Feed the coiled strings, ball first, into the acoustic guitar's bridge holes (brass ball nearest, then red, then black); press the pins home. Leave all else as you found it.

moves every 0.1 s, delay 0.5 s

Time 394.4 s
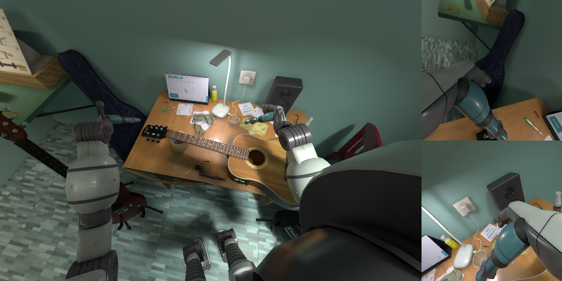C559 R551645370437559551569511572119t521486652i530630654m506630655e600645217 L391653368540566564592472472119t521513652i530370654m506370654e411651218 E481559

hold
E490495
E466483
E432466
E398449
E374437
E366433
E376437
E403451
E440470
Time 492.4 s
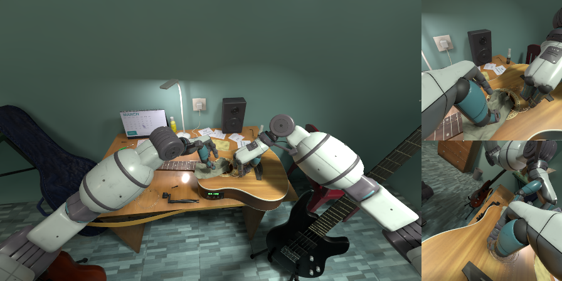C540 R530635352494600498402493481000t519551652i526563655m509556579e628609280 L501624361550586492480502402026t521474653i522410655m509446593e382617273 E494540

L507509503
L507510501
L506511500
L506511500
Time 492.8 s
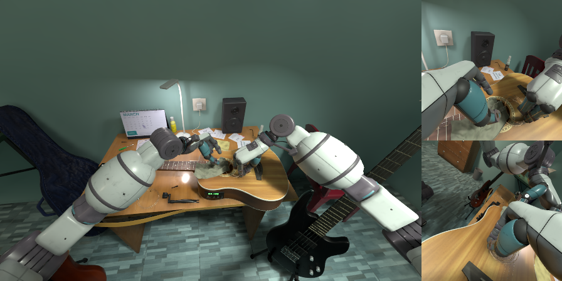C540 R530635352494600498402493481000t519551652i526563655m509556579e628609280 L505623365564576491485501401025t521474653i522411654m509446593e385622271 E494540

L507511500
L507511500
L506511500
L505511500
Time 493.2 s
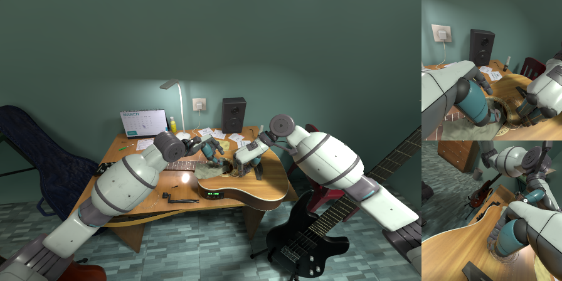C540 R530635352494600498402493481000t519551652i526563655m509556579e628609280 L508626366567574491486500401024t521473653i522411654m509446593e388624270 E494540

L504507500
hold
hold
L500501501
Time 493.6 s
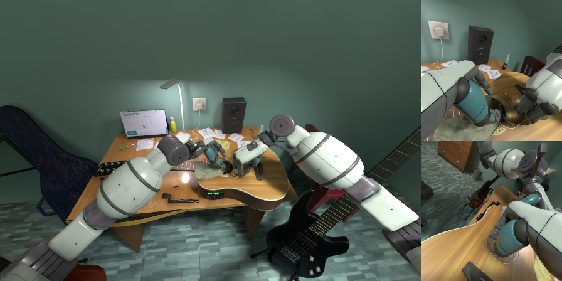C540 R530635352494600498402493481000t519551652i526563655m509556579e628609280 L510629366567574491486501401024t521473653i522411654m509446593e390626270 E494540

hold
hold
Lt500497500i500502500
Lt500495500i500504500
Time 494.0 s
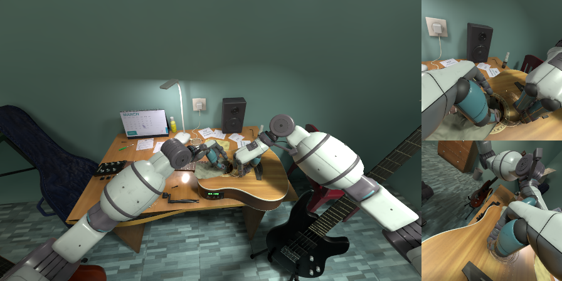C540 R530635352494600498402493481000t519551652i526563655m509556579e628609280 L512632365567574491486501401024t521473653i522411654m509446593e391628269 E494540

hold
Lt500496500i500504500
Lt500496500i500504500
Lt500496500
Lt500496500i501504500
Lt500496500i501504500
Lt500496500
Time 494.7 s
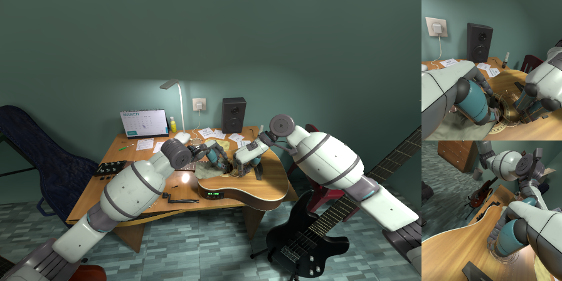C540 R530635352494600498402493481000t519551652i526563655m509556579e628609280 L512633365567574491486501401020t521470653i522413654m509446593e391628269 E494540

Lt500496500i500504500
Lt500496500i500504500
Lt499496500i500504500
Lt499496500i500504500
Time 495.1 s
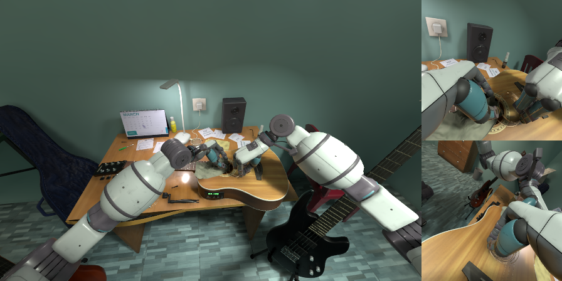C540 R530635352494600498402493481000t519551652i526563655m509556579e628609280 L512633365567574491486501401013t522465653i523417655m509446593e391628269 E494540

Lt499496500i500504500
Lt500495500i500504500
Lt500495500i500504500
Lt500495500i500505500
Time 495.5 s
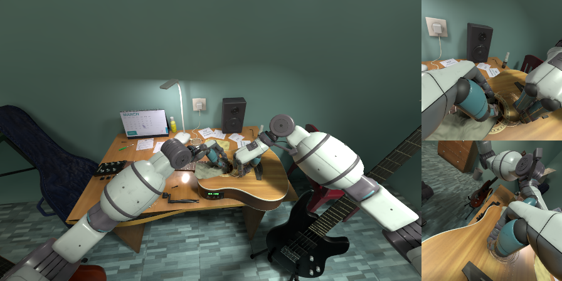C540 R530635352494600498402493481000t519551652i526563655m509556579e628609280 L512633365567574491486501401006t522461653i524422655m509446593e391628269 E494540

Lt500495500i501505500
Lt500495500i501505500
Lt500494500i501506500
Lt500493499i501506499
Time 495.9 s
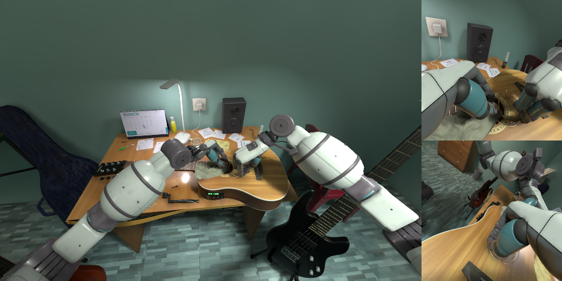C540 R530635352494600498402493481000t519551652i526563655m509556579e628609280 L512633365567574491486501401000t521456653i524426655m509446593e391628269 E494540

Lt500495499
Lt501488496i502512496m500500499
Lt502479493i503520493m500500496
Lt503472489i504527489
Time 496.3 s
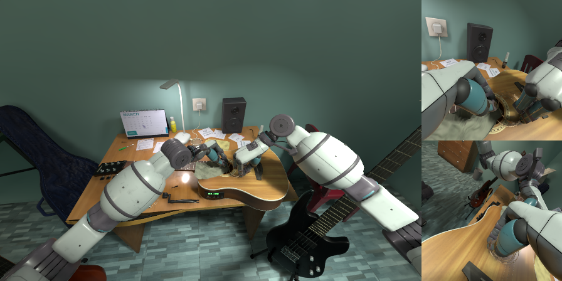C540 R530635352494600498402493481000t519551652i526563655m509556579e628609280 L512633365567574491486501401000t521452654i524430656m509446593e391628269 E494540

Lm500500496
Lm500500496
Lt503473489m500500496
Li502526489m500500496
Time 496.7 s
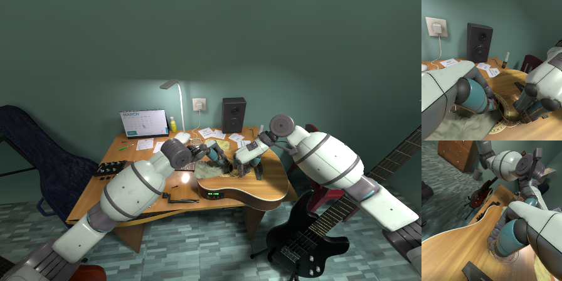C540 R530635352494600498402493481000t519551652i526563655m509556579e628609280 L512633365567574491486501401000t521451655i525431656m509446593e391628269 E494540

Lm500500496
Lm500500496
Lm500500496
Lm500499497
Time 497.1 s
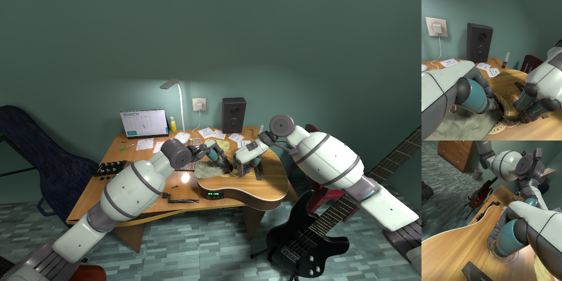C540 R530635352494600498402493481000t519551652i526563655m509556579e628609280 L512633365567574491486501401000t521450654i527433656m509446588e391628269 E494540

Lm500499498
Lm500499498
L496499500m500499499
L491496499e490494499
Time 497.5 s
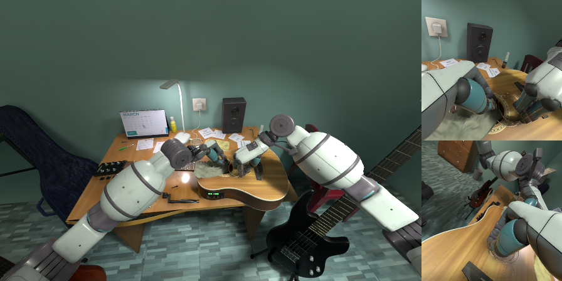C540 R530635352494600498402493481000t519551652i526563655m509556579e628609280 L512633365567574491486501401000t518450654i524432656m509446582e391628269 E494540

L487494498
L487494497
L487494497
L488494497
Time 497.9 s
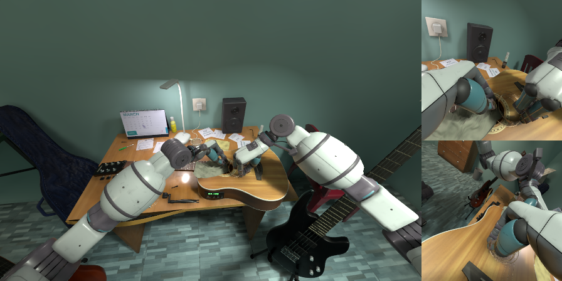C540 R530635352494600498402493481000t519551652i526563655m509556579e628609280 L512633365567574491486501401000t518450654i524432656m509445579e391628269 E494540

L487494498
L488495498
L491496499
hold
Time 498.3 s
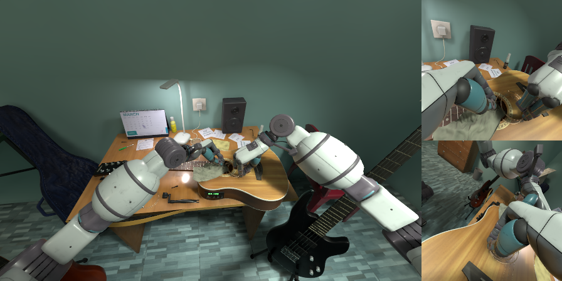C540 R530635352493600498402493481000t519551652i526563655m509556579e628609280 L508630364567574491486501401000t518449654i524432656m509444579e387626268 E494540

hold
hold
L500501501
hold
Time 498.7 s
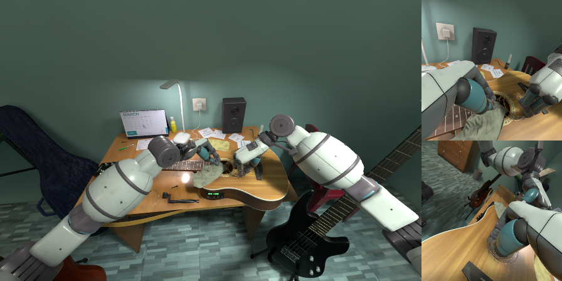C540 R530635352493600498402493481000t519551652i526563655m509556579e628609280 L503628362567574491486501401000t518449654i524432656m509444579e383624266 E494540

hold
hold
hold
hold
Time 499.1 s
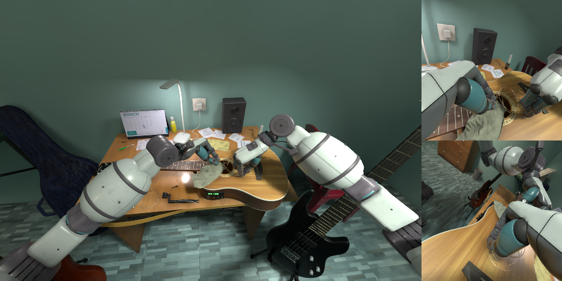C540 R530635352494600498402493481000t519551652i526563655m509556579e628609280 L502627362567574491486501401000t518449653i524432656m509444579e382623266 E494540

hold
hold
hold
hold
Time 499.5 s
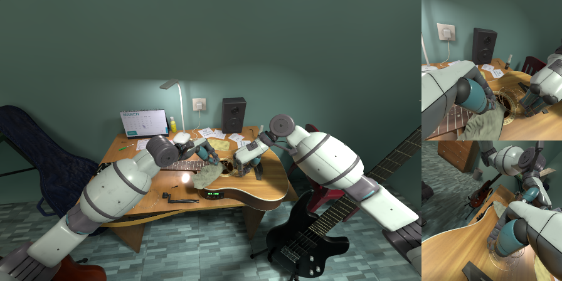C540 R530635352494600498402493481000t519551652i526563655m509556579e628609280 L502627362567574491486501401000t518449653i524432656m509444579e382623266 E494540

hold
hold
hold
hold
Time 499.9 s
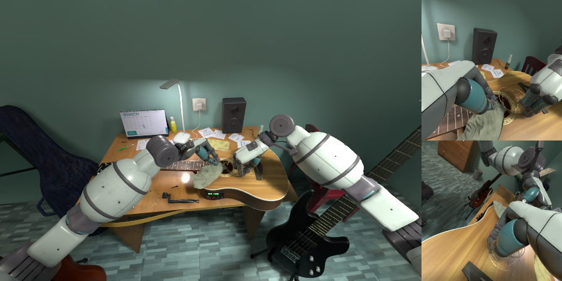C540 R530635352494600498402493481000t519551652i526563655m509556579e628609280 L502627362567574491486501401000t518449653i524432656m509444579e382623266 E494540

hold
hold
hold
hold
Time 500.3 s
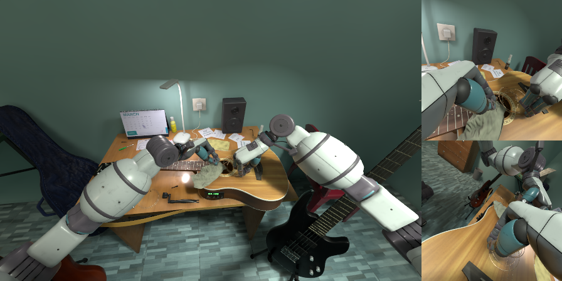C540 R530635352494600498402493481000t519551652i526563655m509556579e628609280 L502627362567574491486501401000t517449653i524432656m509444579e382623266 E494540

hold
hold
hold
hold
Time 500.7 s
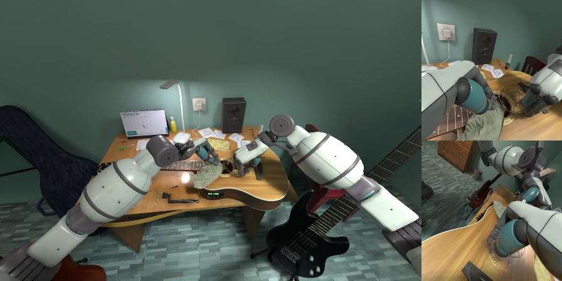C540 R530635352494600498402493481000t519551652i526563655m509556579e628609280 L502627362567574491486501401000t517449653i524432656m509444579e382623266 E494540

hold
hold
L495499501
L490498502
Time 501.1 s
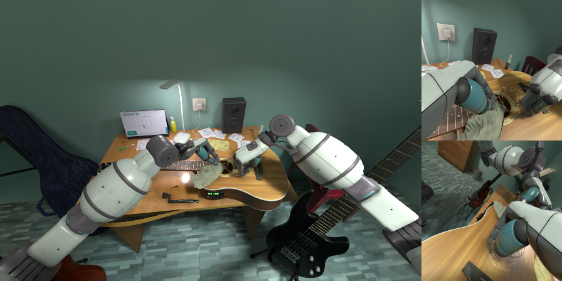C540 R530635352494600498402493481000t519551652i526563655m509556579e628609280 L502627362567574491486501401000t517449653i524432656m509444579e382623266 E494540

L487497503
L487498503
L487497503
L487497502
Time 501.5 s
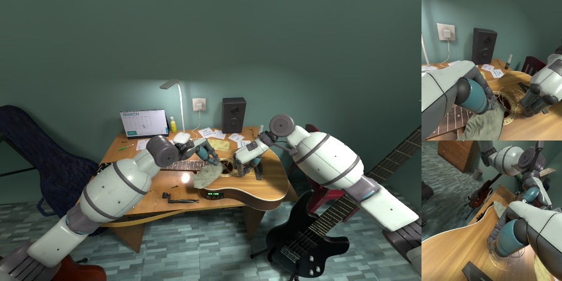C540 R530635352494600498402493481000t519551652i526563655m509556579e628609280 L502627362567574491486501401000t517449653i524432656m509444579e382623266 E494540

Rt504521492i504479491m500501499 L488497502
Rt504514495i503486495m500501497 L488498502
Rt502506498i502494498 L487497503
Rt502500500i501500500 L487497503
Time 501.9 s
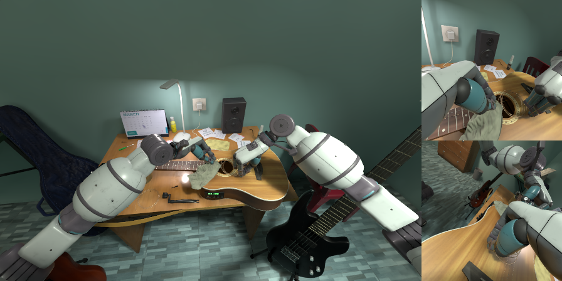C540 R530635352494600498402493481000t519551652i526563655m509556579e628609280 L497626363567574491486501401000t517449653i524432656m509444579e379622265 E494540

Rt501499499m500499504 L488497503
Rt502504497i501496498m500498508 L488498503
Rt503517493i504484493 L487497503
Rt504523490i505479489m500500502 L488497502
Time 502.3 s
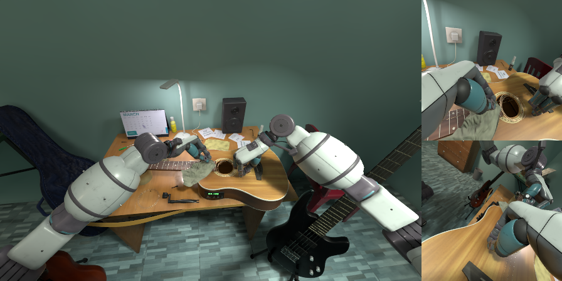C540 R530635352493600498402493481000t519551652i526564655m509557577e628609280 L492624363567574491486501401000t517449653i524432656m509444579e376620263 E494540

Rt503522490i502481490m500501498
Rt503521491m500500497 L498500501
Rm500500497 L500501501
Rt507520492m500501497
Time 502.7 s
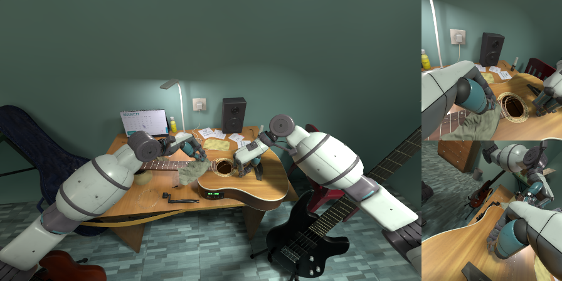C540 R530635352493600498402493481000t520549651i527563655m509555581e628609280 L487623364567574491486501401000t516449653i525433656m509444579e373618262 E494540

Rt507521492i505480491m500501498
Rt508521493
Rt508522493i505479491
hold
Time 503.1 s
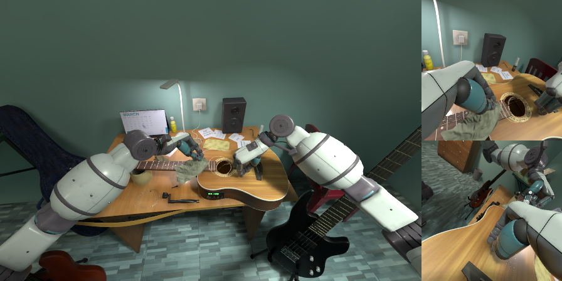C540 R530635352493600498402493481000t516552650i526561653m509555581e628609280 L485622364567574491486501401000t516449653i525433656m509444579e371617261 E494540

Ri505478490
Rt508522492
hold
hold
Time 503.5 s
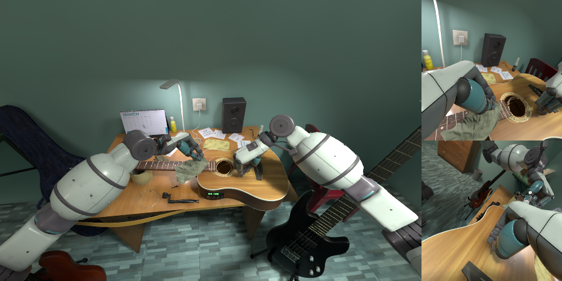C540 R530635352493600498402493481000t515552650i525562654m509556578e628610280 L485622364567574491486500401000t515449653i525433656m509444579e371617261 E494540

Rt509522492i505476490
hold
hold
Rt506502500i500498499m500499503
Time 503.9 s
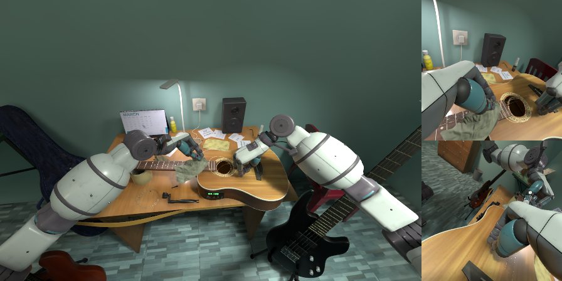C540 R530635352493600498402493481000t515553651i525562654m509556578e628609280 L485622364567574491486500401000t515449653i525433656m509444579e371617261 E494540

Rt506501501i500499500m500498507
Rt507508498i502492497m500498508
Rt509523491i505474488m500500502
Rt508523491m500501497
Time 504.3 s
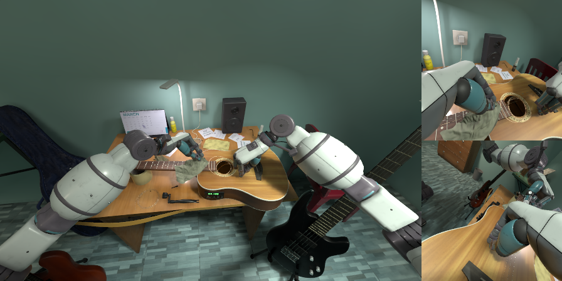C540 R530635352493600498402493481000t515553651i525562654m509556578e628609280 L485622364567574491486500401000t515449653i525434655m509444579e371617261 E494540

Ri504475489m500500496
Rm500500496
Rm500501497
Rt508518493i503480491
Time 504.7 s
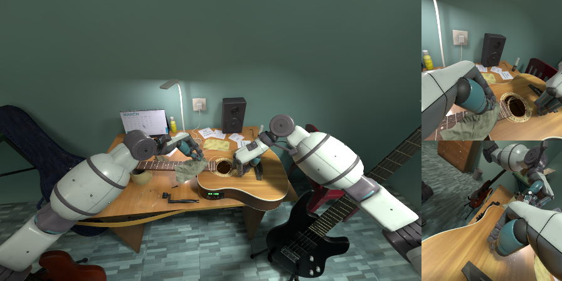C540 R530635352493600499402493481000t516553652i525565655m509554584e628609280 L485622364567574491486500401000t514449653i525434655m509444579e371617261 E494540

Rt508513496i502485494m500501500
Rt508515495i502483493m500500502
Rt509522491i503476489m500500501
Ri505476489
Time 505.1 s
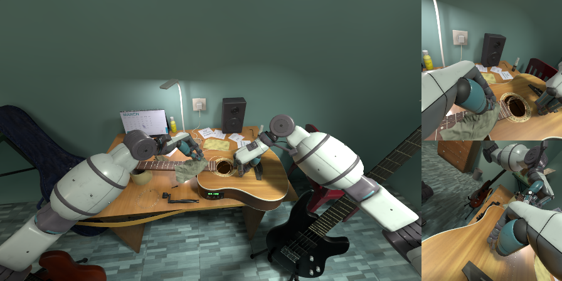C540 R530635352493600499402493481000t515554651i526563655m509555581e628609280 L485622364567574491486500401000t514449653i525434655m509444579e371617261 E494540

Rt509519493i504480491m500500499
R500504501t508515495i503483493
R499495501t508509497i502490496m500499502
R499485501t507496500i499505500m500499508
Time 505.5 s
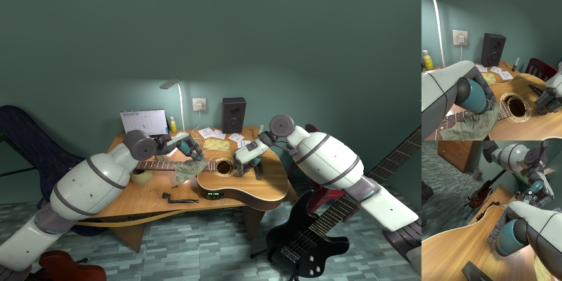C540 R530635352493600499402493481000t515554651i525563655m509556580e628609280 L485622364567574491486500401000t514449653i525434655m509444579e371617261 E494540

R498479506499503501500t507486502i498515501m500499511
R496480511498506502500t506485502i497518502m500499510
R494484516496510503500i499511501m500500506
R492486521496513503500
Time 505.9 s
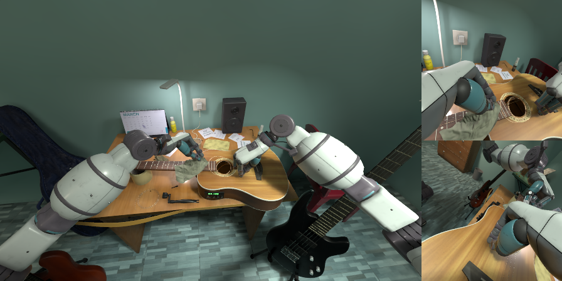C540 R530635352493600498402493481000t515554651i525563654m509556580e628609280 L485622364567574491486500401000t514449653i525434655m509444579e371617261 E494540

R491488523495514503500i500500499
R491489522496513504500
R495493515497509503500
R498497506
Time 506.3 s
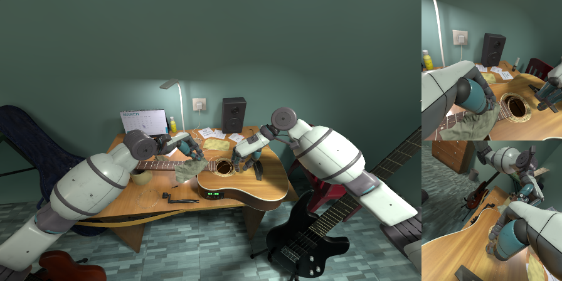C540 R528627354491600497401491486004t521541653i523578656m509554591e628608282 L485622364567574491486500401000t514449653i525434655m509444579e371617261 E494540

hold
R500500499501500500500
hold
hold
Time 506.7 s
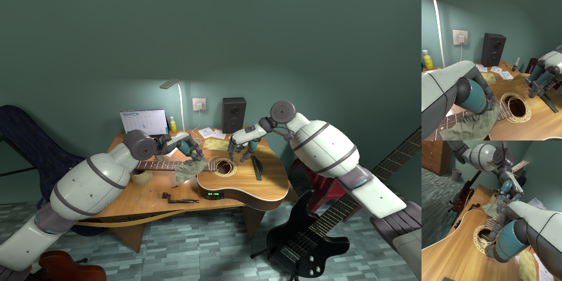C540 R525622363486599492401486505008t521538653i523578655m509554593e624608286 L485622364567574491486500401000t514449653i525434655m509444579e371617261 E494540

hold
hold
hold
hold
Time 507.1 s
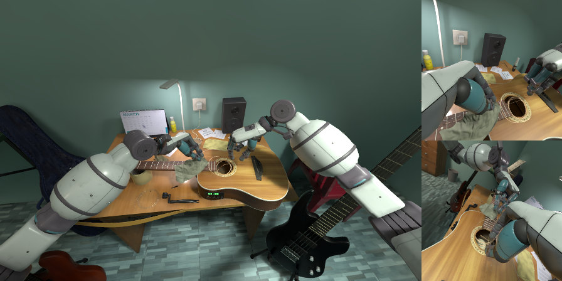C540 R525622363486599492401486507008t521538653i523579655m509554593e623608286 L485622364567574491486500401000t514449653i525434655m509444579e371617261 E494540

hold
hold
hold
hold
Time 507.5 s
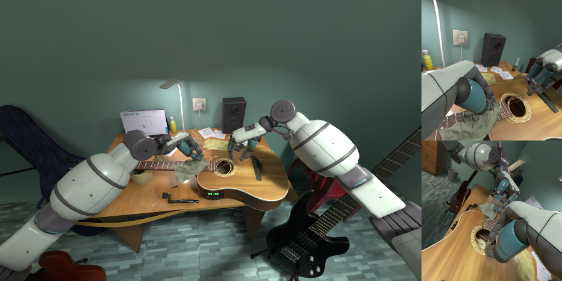C540 R525622363486599492401486507008t521538653i523579655m509554593e624608286 L485622364567574491486500401000t513449653i525434655m509444579e371617261 E494540

hold
hold
hold
hold
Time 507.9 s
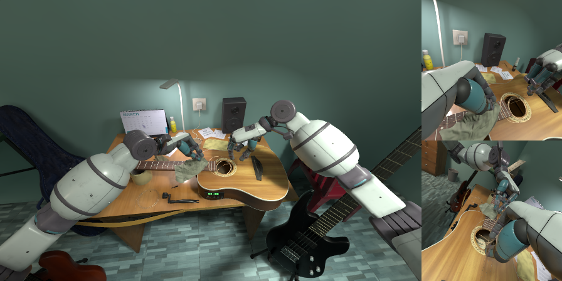C540 R525622363486599492401486507008t521538653i523579655m509554593e624608286 L485622364567574491486500401000t513449653i525434655m509444579e371617261 E494540

hold
hold
hold
hold
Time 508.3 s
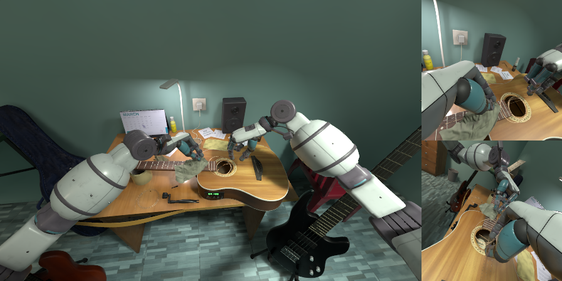C540 R525622363486599492401486507008t521538653i523579655m509554593e624608286 L485622364567574491486500401000t513449653i525434655m509444579e371617261 E494540

hold
hold
hold
hold
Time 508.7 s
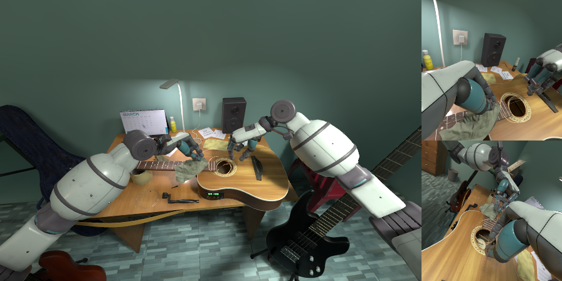C540 R525622363486599492401486507008t521538653i523579655m509554593e624608286 L485622364567574491486500401000t513449653i525434655m509444579e371617261 E494540

hold
hold
hold
R497499502498507502500e504499497
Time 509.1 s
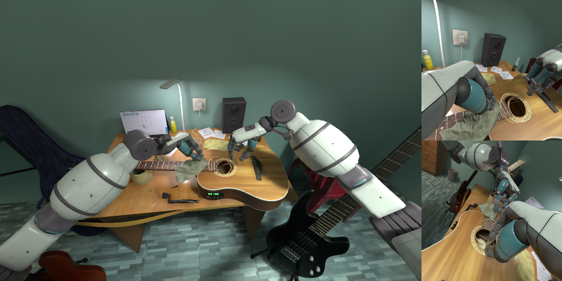C540 R525622363486599492401486507008t521538653i523579655m509554593e624608286 L485622364567574491486500401000t513449653i525434655m509444579e371617261 E494540

R495498504496514504500
R495498505495517505500
R495498505495517505500
R495498504495518505500
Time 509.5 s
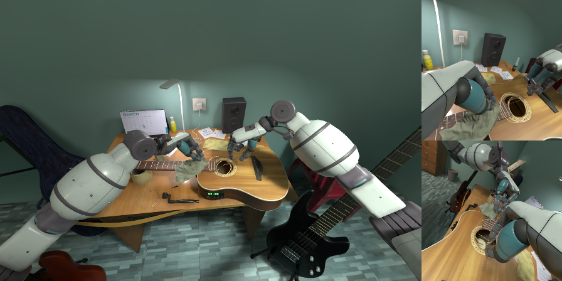C540 R525622363486599492401486507008t521538653i523579655m509554593e624608286 L485622364567574491486500401000t513449653i525434655m509444579e371617261 E494540

R495498504495518505500
R495497504495518505500
R494498504495517505500
R494497504496517504500
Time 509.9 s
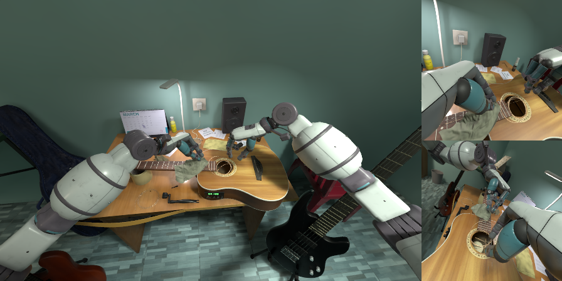C540 R522621365479597490405482525008t521538653i523579655m509554593e625609284 L485622364567574491486500401000t513449653i525434655m509444579e371617261 E494540

R494499504496518504500
R494498504496518505500
R494498504495518505500
R494498504495517505500
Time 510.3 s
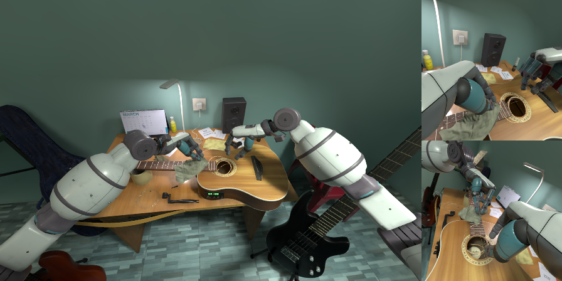C540 R520620366470595489415480549008t521538653i523579655m509554593e626611280 L485622364567574491486500401000t513449653i525434655m509444579e371617261 E494540

R494497504496517505500
R494498503496517505500
R494498504495518504500
R493502503496515503500
